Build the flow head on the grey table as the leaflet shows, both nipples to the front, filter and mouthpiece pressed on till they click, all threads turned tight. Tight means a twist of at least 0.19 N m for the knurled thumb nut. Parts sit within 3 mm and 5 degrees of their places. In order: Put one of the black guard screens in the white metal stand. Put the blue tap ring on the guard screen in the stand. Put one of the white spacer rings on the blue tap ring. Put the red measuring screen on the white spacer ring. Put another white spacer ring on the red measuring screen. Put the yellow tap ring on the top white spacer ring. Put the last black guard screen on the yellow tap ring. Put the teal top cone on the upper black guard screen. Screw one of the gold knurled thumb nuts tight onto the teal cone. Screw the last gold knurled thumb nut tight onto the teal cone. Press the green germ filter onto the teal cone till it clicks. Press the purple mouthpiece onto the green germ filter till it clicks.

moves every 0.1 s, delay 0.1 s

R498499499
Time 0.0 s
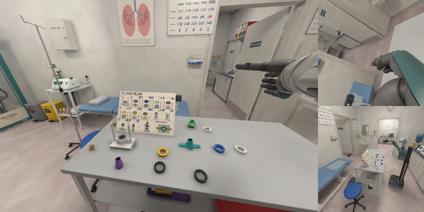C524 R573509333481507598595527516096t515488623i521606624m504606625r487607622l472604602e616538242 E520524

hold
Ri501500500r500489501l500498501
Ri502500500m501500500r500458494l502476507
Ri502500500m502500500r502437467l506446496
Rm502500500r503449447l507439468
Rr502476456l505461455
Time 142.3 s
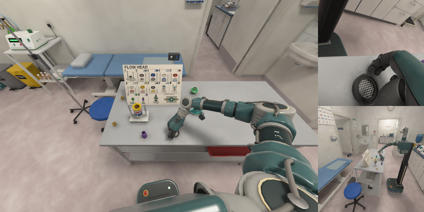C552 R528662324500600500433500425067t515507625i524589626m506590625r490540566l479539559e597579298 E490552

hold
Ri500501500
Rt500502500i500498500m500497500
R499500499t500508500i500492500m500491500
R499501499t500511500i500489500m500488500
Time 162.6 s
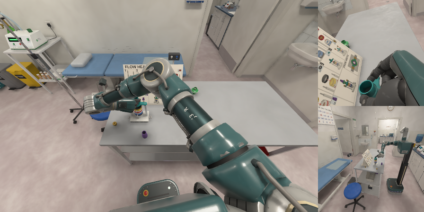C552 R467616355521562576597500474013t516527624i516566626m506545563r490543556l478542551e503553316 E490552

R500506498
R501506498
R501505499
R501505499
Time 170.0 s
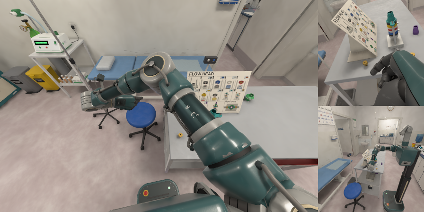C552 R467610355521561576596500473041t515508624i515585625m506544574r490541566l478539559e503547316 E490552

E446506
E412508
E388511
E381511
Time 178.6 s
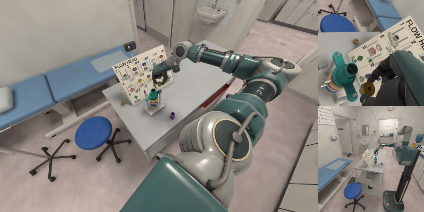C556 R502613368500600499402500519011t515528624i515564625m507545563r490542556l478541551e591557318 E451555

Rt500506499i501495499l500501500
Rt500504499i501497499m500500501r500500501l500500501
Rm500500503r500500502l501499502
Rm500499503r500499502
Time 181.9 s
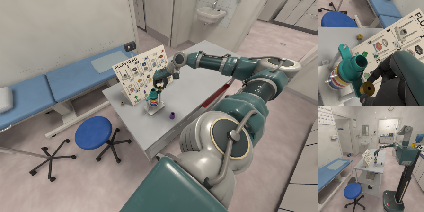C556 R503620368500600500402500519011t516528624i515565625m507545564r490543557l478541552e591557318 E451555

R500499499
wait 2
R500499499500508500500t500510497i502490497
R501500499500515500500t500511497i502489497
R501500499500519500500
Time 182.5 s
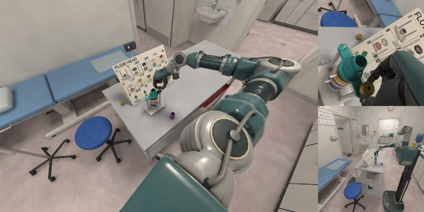C556 R503620368500600499403500526011t516529624i516564625m507545563r489543556l478542551e592557317 E451555

R501500499500519500500t500509498i501491498m500500499
R501500499500519499500t500510497i501489497
R501500499500519499500t500508498i501490497
R501500499500520500500i501491497
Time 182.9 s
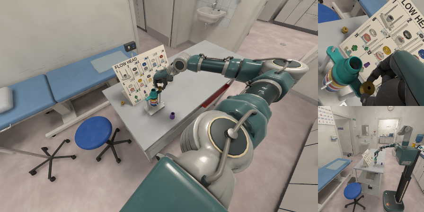C556 R503620368500600499413500550010t515529624i516565626m507545562r489543556l478542551e594556315 E451555

R501500499500520500500i501490497e502504497
R501500499500519500500t501510497i501489497
R501499499501519499500
R501500499500519499500
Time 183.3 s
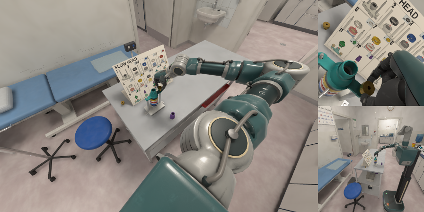C556 R504620369499600499430500572010t515529624i515564625m507545562r489543556l478542551e594557315 E451555

R501500499500520499500
R502500499500520500500
R502499498500518500500
R502499498500512499500
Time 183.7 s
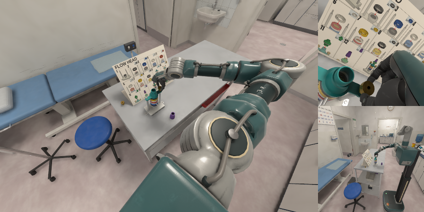C556 R504620368499600500453500588010t516529624i515564625m507545562r489543556l478542551e592556317 E451555

hold
hold
hold
R501500499t500505499i501494499
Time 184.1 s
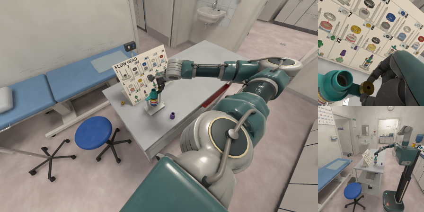C556 R504620368499600500459500591011t516529624i515565625m507545562r489543556l478542551e592556318 E451555

Rt500499500i500499500
R500500501i500501500
R498501502t500499500i500502500
R496501503t499499500i500503500
R495501503t499499500i500503500
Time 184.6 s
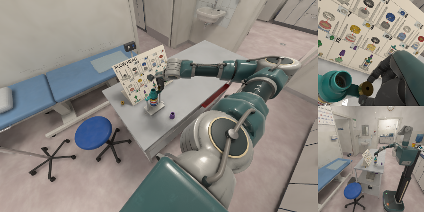C555 R503620370500600500459500591016t517524624i515567625m507545562r489543556l478542551e590556319 E451555

R491501504t499494500i500508500m500499504r500498503l501498502
R488501505t499494499m500498507r500499503l500499503
R486501506t499496499m499499508r500498506l501498505
R487500507i500502500m499499507r500500504l500499503
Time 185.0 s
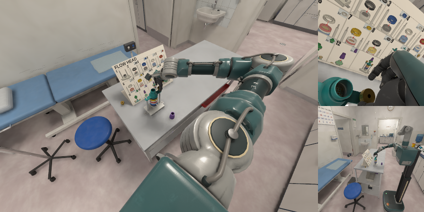C556 R499620372500600500459500591032t514512624i515574625m507543569r490542560l478541554e587555323 E451555

R490499509t501505500m500500505r500499503l500500502
R495499512t501509500m500500503r500500502l500500502
R502500514t500512500r500500502
R508500514t497514499r500500502
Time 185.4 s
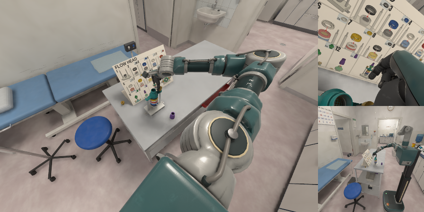C555 R497620376500600500459500591032t520512624i515575625m506543574r490541563l478540557e584555326 E451555

R514500509t494512499r500500502l501500501
R517500502t490510499l501500501
R517500493t489503500
R512500487t491497501m500500501r500499501l500500501
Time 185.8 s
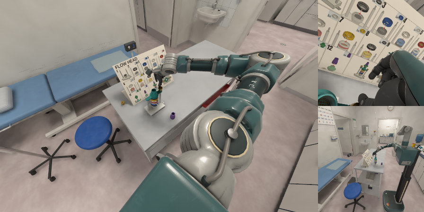C556 R502620378500600500460500592015t516529623i515575625m506543574r490541565l478540559e588555322 E451555

R506501484t494493501l500499501
R500500485t498492501e504505494
R495500487t500493501
R492499490t503493501
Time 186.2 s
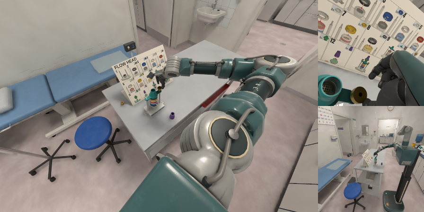C556 R503620373500600500459500591023t508520624i515575625m506543574r490540566l478539560e589556320 E451555

R489500492t505495501
R487500496t507498500
R487500501t507501500
R489500506t506504500
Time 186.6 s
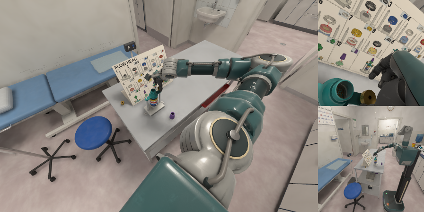C556 R499621371500600500459500591032t513512625i515575625m506543574r490540566l478539560e586556323 E451555

R493499510t504506500
R497499513t502507500
R502499514t500509499
R508499513t496509499
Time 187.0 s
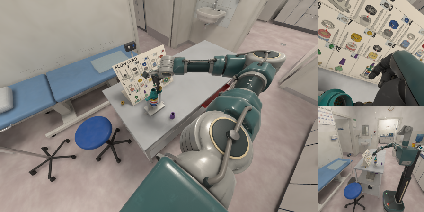C556 R497620376500600499459500591029t522515625i515575625m506543574r490540566l478539560e584555326 E451555

R514500507t494507499
R517500501t491504499
R516500494t490499500
R513500488t491494501
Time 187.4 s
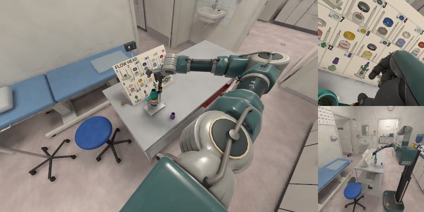C556 R502620378500600500460500591015t517529622i515575625m506543574r490540566l478539560e588555322 E451555

R507501484t493490502
R502501483t498488502
R496500486t501490501
R492500490t503493501
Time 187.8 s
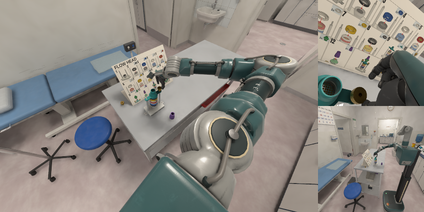C556 R503620373500600500459500591026t509518624i515575625m506543574r490540566l478539560e589556320 E451555

R489500494t504496500
R488500497t504499500
R489499501t504501500
R490499505t504504500
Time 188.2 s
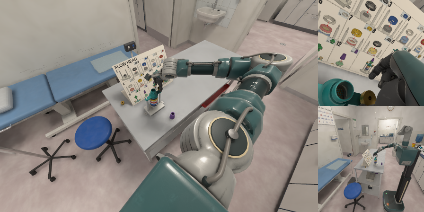C556 R499621372500600500459500591032t514512624i515575625m506543574r490540566l478539560e586555323 E451555

R493499510t503505500
R496499512t502508500
R502500514t500510499
R508500513t496511499
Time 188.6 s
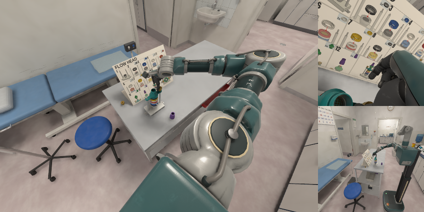C555 R497621376500600500459500591030t521514625i515575625m506543574r490540566l478539560e584555326 E451555

R514500508t494509499
R518500502
R517500494t489501500
R513501488t491495501e511507487
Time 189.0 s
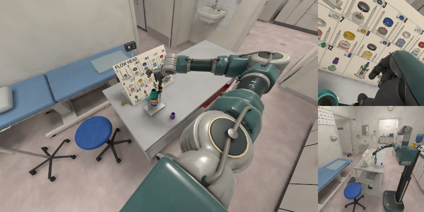C556 R502620378500600500459500591015t517529623i515575625m506543574r490540566l478539560e588555322 E451555

R507501484t493491501e509506490
R501500484t498489501
R495500486t500491501
R492500490t503493501
